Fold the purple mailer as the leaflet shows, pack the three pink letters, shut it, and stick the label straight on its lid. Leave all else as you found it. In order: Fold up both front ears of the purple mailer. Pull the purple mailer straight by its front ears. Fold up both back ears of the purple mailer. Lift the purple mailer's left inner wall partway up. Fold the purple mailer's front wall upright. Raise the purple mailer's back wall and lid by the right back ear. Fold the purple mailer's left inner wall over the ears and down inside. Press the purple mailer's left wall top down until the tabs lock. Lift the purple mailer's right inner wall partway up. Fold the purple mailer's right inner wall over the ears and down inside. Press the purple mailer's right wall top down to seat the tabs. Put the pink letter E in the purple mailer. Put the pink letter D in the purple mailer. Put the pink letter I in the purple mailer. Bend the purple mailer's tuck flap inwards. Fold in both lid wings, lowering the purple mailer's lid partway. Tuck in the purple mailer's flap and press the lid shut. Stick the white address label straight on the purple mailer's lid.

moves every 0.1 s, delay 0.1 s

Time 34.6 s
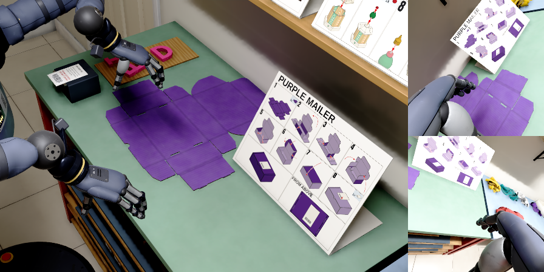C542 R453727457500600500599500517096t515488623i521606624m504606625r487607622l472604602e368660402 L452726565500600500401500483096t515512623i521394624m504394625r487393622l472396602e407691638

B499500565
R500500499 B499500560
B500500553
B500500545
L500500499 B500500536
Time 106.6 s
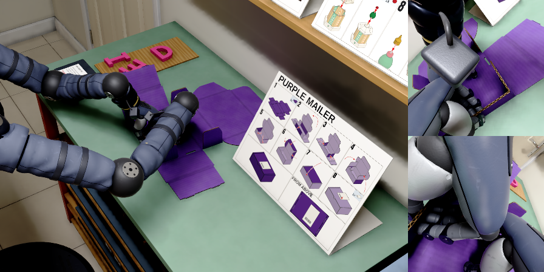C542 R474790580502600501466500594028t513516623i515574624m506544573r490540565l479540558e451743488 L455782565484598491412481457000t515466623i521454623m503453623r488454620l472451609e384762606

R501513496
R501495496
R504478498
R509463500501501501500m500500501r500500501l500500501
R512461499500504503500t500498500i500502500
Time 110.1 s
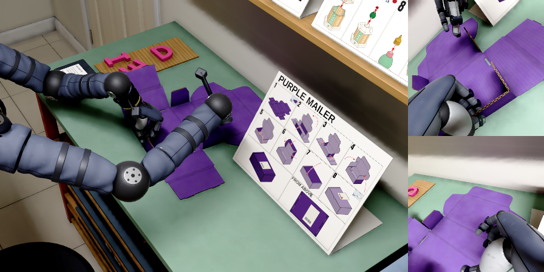C542 R498764572444572541575522563040t515509624i515584625m506544574r490540566l478539560e455735476 L456782566483598491412481457000t515466623i521455622m503454622r488454620l472451609e384762606

R509502498500512508500
R509502498500512508500
R509502498500512508500
R509502497500512508500
R509502497500511508500
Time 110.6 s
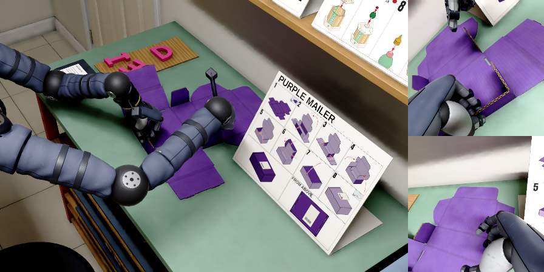C542 R501764571445564553583532546040t515509624i515584625m506544574r490540566l478539560e455735474 L456782566483598491412481457000t515466623i521455622m503454622r488454620l472451609e384762606

R509502498500511508500
R508502499500511508500
R507503499499510507500
R507504499499509507500e500497496
R507503499500509506500
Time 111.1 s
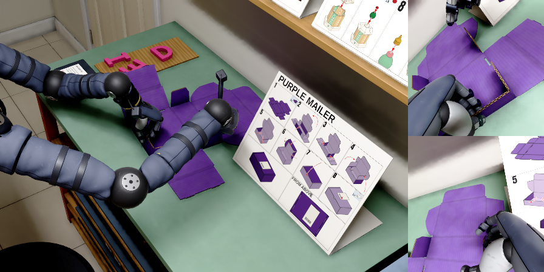C542 R504764570449557564585544529040t515509624i515584625m506544574r490540566l478539560e455735472 L456782566483598491412481457000t515466623i521455622m503454622r488454620l472451609e384762606

R507504499500509506500
R507504499500508506500
R507504500500507505500
R506505500500508505500
R505507501500509506500
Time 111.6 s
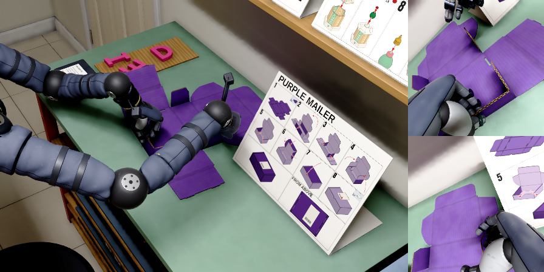C542 R507764570454552572584553516040t515509624i515584625m506544574r490540566l478539560e455735471 L456782566483598491412481457000t515466623i521455622m503454622r488454620l472451609e384762606

R506516506499511508500
R506526512499512509500
R504534516500508506500
R501534517500503502500
R500523511
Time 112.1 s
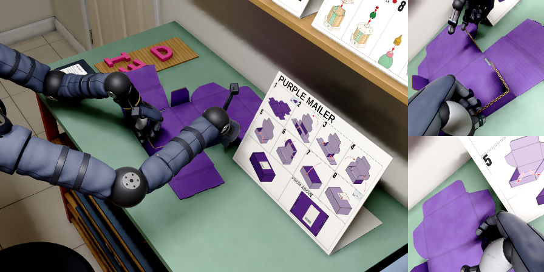C542 R508775575461547579578562502040t515509624i515584625m506544574r490540566l478539560e454738476 L456782566483598491412481457000t515466623i521455622m503454622r488454620l472451609e384762606

hold
R503502501
hold
hold
R495501497
R488500493501499500500
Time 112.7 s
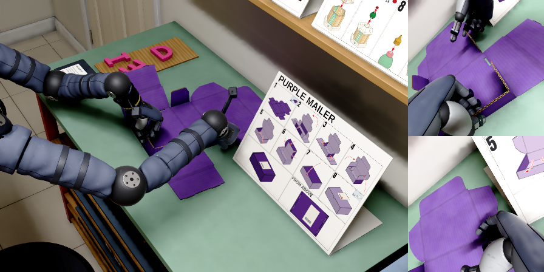C542 R506778577461547579578562501040t515509624i515584625m506544574r490540566l478539560e453741477 L456782566483598491412480457000t515466623i521455622m503454622r488454620l472451609e384762606

R486495492503498500500e498500478
R488489492505498500500e498499478
R488488491506497500500
R486490489508497500500
R484493488510497499500i499494500
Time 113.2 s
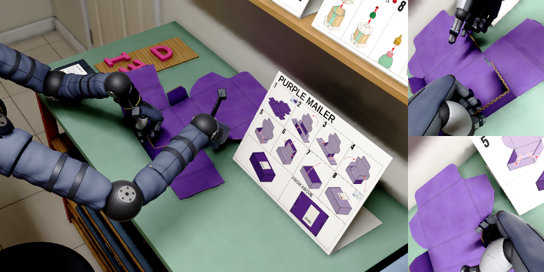C542 R499773573459541581579560510042t515509624i516589625m506544574r490540566l478539560e451741468 L456782566483598491412480457000t515466623i521455622m503454622r488454620l472451609e384762606

R483495488511497498500i498492500
R482498488511497498500i498491500
R482500488511497497500
R482504488511496494500i498492501
R483507488511496492500
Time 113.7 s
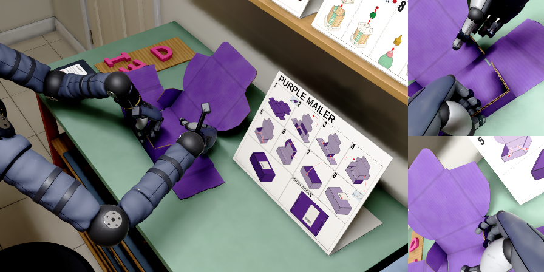C542 R490769566457527586583550526040t515509624i516585625m506544574r490540566l478539560e444746454 L456782566483598491412480457000t515466623i521455622m503454622r488454620l472451609e384762606

R484509489511496491500i498494500
R486511490511496490500
R488514492511496489500i498497500
R490515494511497488500i498499500
R492516495510497487500
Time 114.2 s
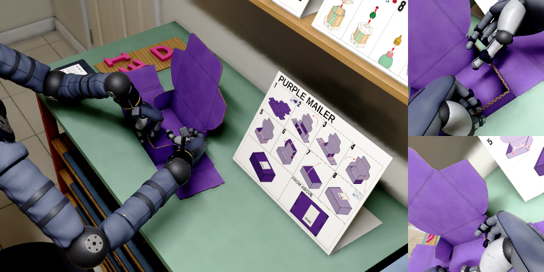C542 R480772561455518588589522541038t515509624i514581626m506544574r490540566l478539560e430759447 L456782566483598491412480457000t515466623i521455622m503454622r488454620l472451609e384762606

R493517497510497487500i499501499
R494518499510498488500
R496519500508498489500i499502499
R499515500504499493500i498503500
R500513501501499498500i498503500
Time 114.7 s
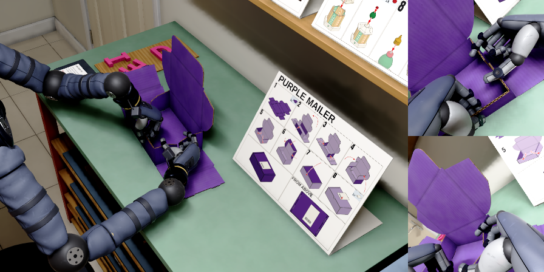C542 R477776560455514588589495546037t522511625i515581625m506544574r490540566l478539560e419770453 L456782566483598491412481457000t515466623i521455622m503454622r488454620l472451609e384762606

Rt491498500i498503500
Rt489497500
Rt487496499i498502500
Rt486496499 L499516500t503470487i499510494m501505497r500502499
Rt484495498 L499511499501499500500t501489497i500504498m501502499r500501500
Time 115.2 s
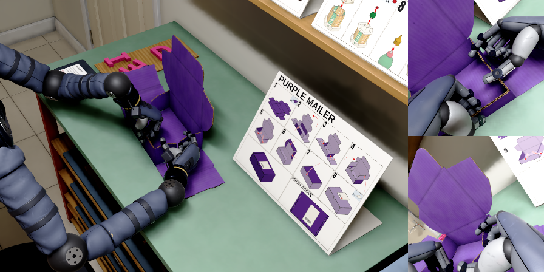C542 R477776560455514588589494546037t522512625i515584626m506544574r490540566l478539560e418771454 L456782566483598491412481457000t515466623i521455622m503454622r488454620l472451609e384762606

Rt484495498 L498506499502498499500t500501500i500499500m500499500r500499500l500499500e499499505
Rt482496498 L498504498502499498500t500502500i501498500m500498500r500498500l500497500e500496508
Rt481497498 L499502498502500497500t500503500i500497500m499497500r500496500l500496500e499497508
Rt480498498i498502499 L499500499502500496500t500504500i500497500m499496500r500496500l500495500e499499505
Rt480498498 L499496499502501495500t500511501i501483502m499483502r500483501l499483500
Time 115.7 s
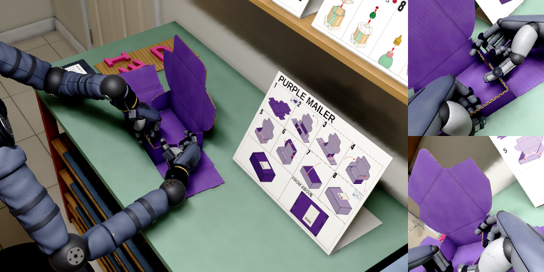C542 R477776560455514588589495546040t520509624i515584626m506544574r490540566l478539560e418771454 L455782566488599494412486455004t515469623i521450623m502450623r488450621l472447609e385760609

Rt479497498 L497480501504504492500t500509501i500478502m500479502r499481501
Ri497502500 L494464505506507488500t500504500i500481501m502483501r500487501l500489500
Rt480495497i497501500 L490468512504511490500i499493501m502493501r500493500l501493500e491497521
Rt480495497 L486481520502515494500t500499500i500500501m501499501e481500528
Rt479494497 L484489526501517496500
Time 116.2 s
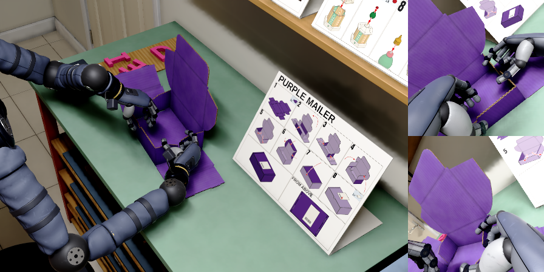C542 R478776560455514588589495546038t517512624i515586625m506544574r490540566l478539560e418771454 L451769569504600501406504467034t515477624i521428625m503429625r487431622l472429609e383759615

Rt479493497 L483492528500518497500r500499500
L483493528500519498500m501501500
Rt479493496i498500499 L484493528500518498500
L485494528499518497500
Rt479493496i498500500 L485495529499518496500
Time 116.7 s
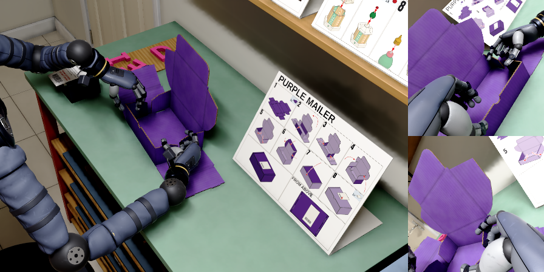C542 R478776560455514588589495546038t516511624i515585625m506544574r490540566l478539560e419771454 L441764586512599499401512505032t515477624i521430626m504430625r487429621l473428609e361756639

Rt479493496 L486495530498517495500
Rt479493496 L487496531497517495500
L489497532497517494500
Rt479492496i498499500 L490498533496516493500
L491500534495516492500
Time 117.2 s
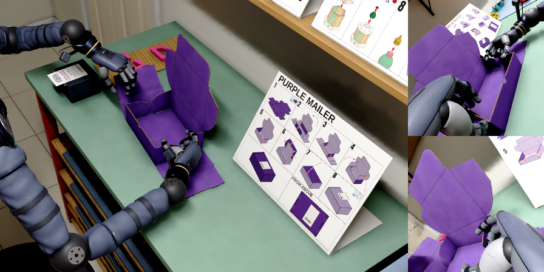C542 R478776560455514588589495546038t516511624i515585626m506544574r490540566l478539560e419771454 L433761603521597489410524535032t515477624i521430626m504430625r487429621l473428609e336747654

Rt479491496 L492500535494516492500
L493500536494515492500
L493500536494515491500
R497515499t479492496i498500499 L493500535494515491500
Rt479493496 L494500534494515491500
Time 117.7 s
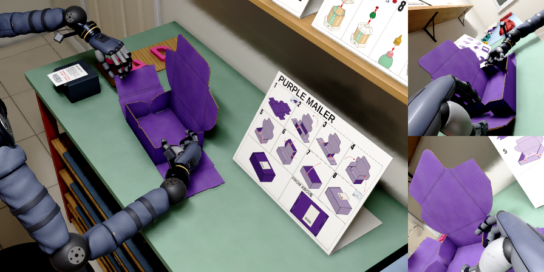C542 R478776560455514588589495546039t515510624i515584625m506544574r490540566l478539560e419770454 L429760622531590471428542555032t515477624i521430626m504430625r487429621l473428609e321740657

L496501532494515491500
Rt480494496 L498502529493514491500
Rt480494495 L503505528492513491500
Rt480494495 L508509527490511490500
Rt480494495i498500500 L512515521488510491500
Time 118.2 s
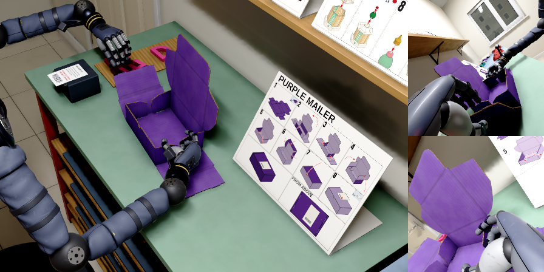C542 R478776560455514588589495546037t515512623i515584625m506544574r490540566l478539560e419770454 L428760637537579452451561562032t515477624i521430626m504430625r487429621l473428609e326747654

Rt481495496 L515523513489509492500
L517530496493507495500
Rt480493496 L516532482496506498500
L510521485499504500500
Rt480492496
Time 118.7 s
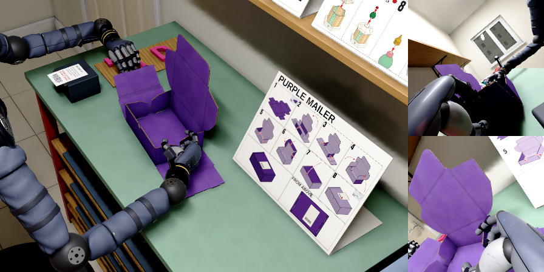C542 R478776560455514588589495546036t516513622i515584625m506544574r490540566l478539560e419770454 L435774636538566435467575557032t515477624i521430626m504430625r487429621l473428609e344756646

Rt479491496
L501501500
Rt479491496
Rt479491496i499501500
hold
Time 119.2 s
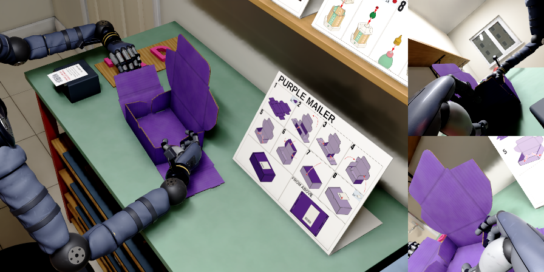C542 R478775560455514588589495546037t516511622i515584625m506544574r490540566l478539560e419770454 L435774636537567436466574558032t515477624i521430626m504430625r487429621l473428609e344756646

L501501499
hold
hold
hold
Le498494505
Rt478493496 Le496488511
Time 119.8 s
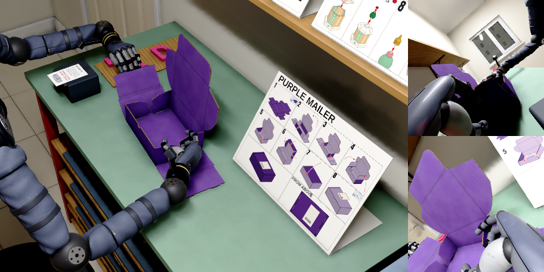C542 R478776560455514588589496546038t516510622i515584625m506544574r490540566l478539560e419770454 L435774636537567436466574558032t515477624i521430626m504430625r487429621l473428609e344756646

Le496485513
Rt477493496 Le496484512
Ri498501500 Le497483512
Le498484511
Le499484510
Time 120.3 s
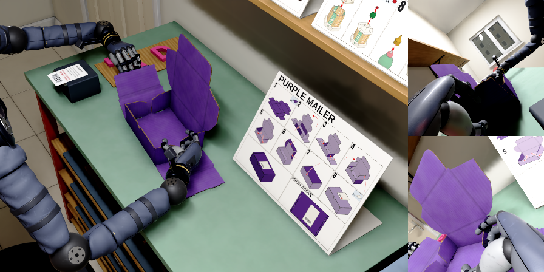C542 R478775560455514588589496546039t516510622i515585625m506544574r490540566l478539560e419770454 L435774636537567436466574558032t515477624i521430626m504430625r487429621l473428609e342746653

Rt478493495 Le500484509
Rt479493496i498499500 Le501484509
Le502484508
Rt479492496
hold
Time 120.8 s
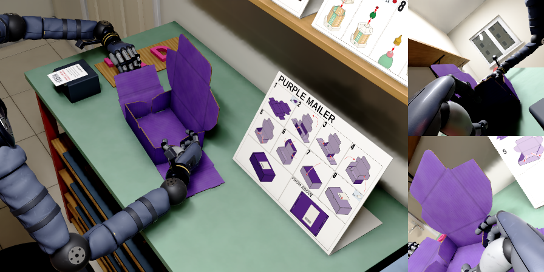C542 R478775560455514588589496546039t516510622i515585626m506544574r490540566l478539560e419770454 L435774636537567436466574558032t515477624i521430626m504430625r487429621l473428609e342738657

hold
R496517500498501503500t480492497 L509504485500502500500t500503500i500497500m500497500r500497500l500497500
R496519500496501507500 L517508470500503500500e512515491
L521510465500503500500e514521486
L521509467500503500500e515522484
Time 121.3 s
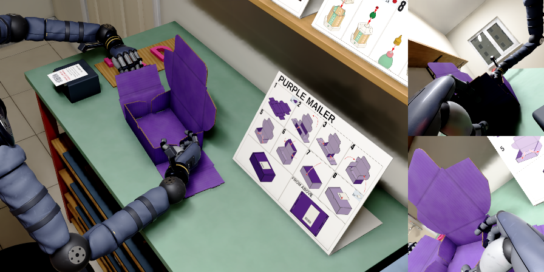C542 R478776560455514588589502545039t516508622i516581626m506544574r490540566l478539560e420769452 L439776627536567435468574559037t515479624i521427626m504428625r487427622l473425609e346744654

Rt481494496i496503499 L519502471497504499500m500499500e517521483
Rt482494496i496504499 L516494474495505498500e518518483
L514490477496504498500m499499500e513514486
Ri495506499 L513490479499501500500
Ri495507499 L512493482506497503500
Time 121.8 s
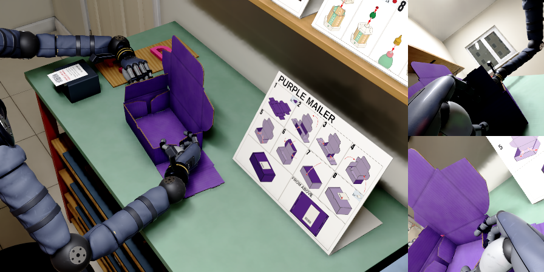C542 R478776560455514588589502545040t516507621i516581626m506544574r490540566l478539560e420769452 L447774612532562429474578557036t515479624i521429625m504428625r487426622l473425609e353752646

L510496484512495506500i500497500m500499501
Ri495507498 L507500490515495508500m501498501
Rt483494497 L505503496515496508500
Ri496507498 L504505498515497509500
Ri496508499 L505506497515497509500i500501500m500498501
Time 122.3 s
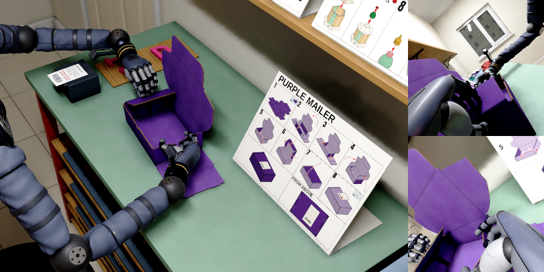C542 R477776560455514588589502545042t516506621i515582625m506544574r490540566l478539560e420769452 L449772607529580448462559571038t515480624i521426625m504427625r487426622l473425609e352745652

L506506496515498509500
Rt482496498i495508500 L507506495515498510500
Rt483496498 L507507495515498510500e514479505
L506509496515499509500m499500501
Rt484497498 L506510496516500509500
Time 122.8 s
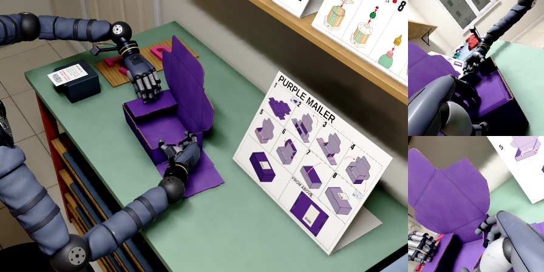C542 R477776560455514588589502545045t517504622i515585626m506544574r490540566l478539560e420769452 L450775606517594472452533581038t515480624i521427625m505426625r487426622l473425609e357737654

L505510497514500509500
Rt485497498 L504507498509500506500
hold
Rt486497498i495505498 Lm500501500
hold
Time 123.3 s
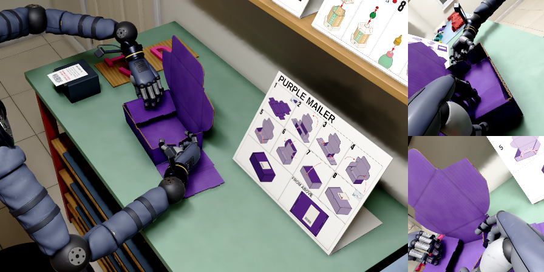C542 R477776560455514588589502545044t518505622i515585626m506544574r490540566l478539560e420769452 L451778605506599491449510585038t515480624i521427625m504426626r487426622l473425609e364731654

R500518501499500502500t487496498
hold
R500517500t488496499
Ri495507499 Lm500502499
Rt489497499 L503505501502500502500t500495500i500505500m500501499r500505500l500504500
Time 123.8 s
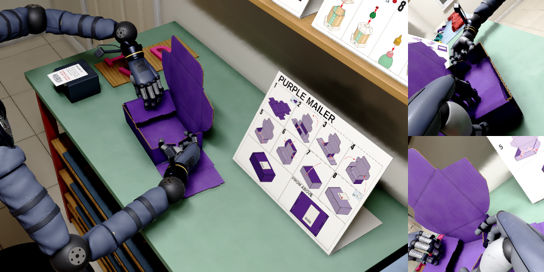C542 R477776560455514588589502545044t518504621i515583625m506544574r490540566l478539560e420769452 L451777605506599491449511585038t515480624i521427625m504426626r487426622l473425609e364731654

L502510501506500505500
R500517500t489497499i494507499 L502514500510501507500i500505500m500499500r500505500l500504500
L502516500511502507500t501494499i500503499m501501500r500501500l500503500
Rt490497499 L502517501510502507500r500501500
Ri494507498 L502517502509501506500t500494499i500501500m500503500l500503500
